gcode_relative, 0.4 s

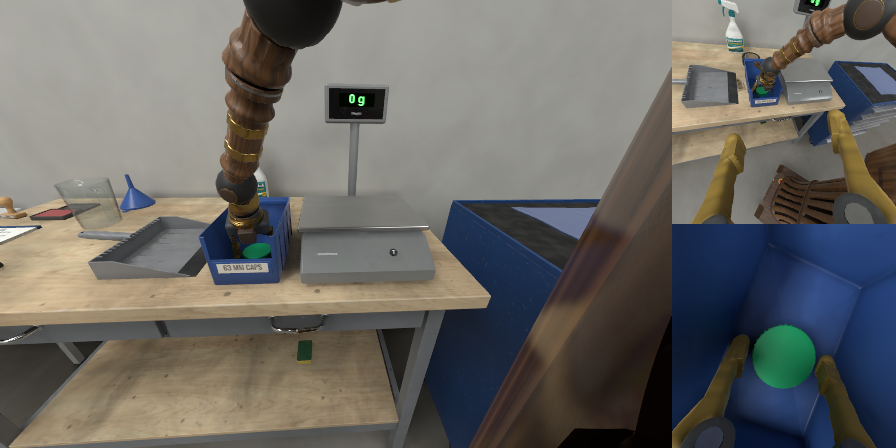R 623 -300 929, 29 -22 -93, -60 -80 0, 83. L 387 36 1267, 30 -79 -53, -72 -55 42, 100. Camera 153 -69 1245, 59 -67 -44, -75 -66 1

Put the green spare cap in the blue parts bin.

T1 G91 G1 X-0.4 Y0.1 Z71.3
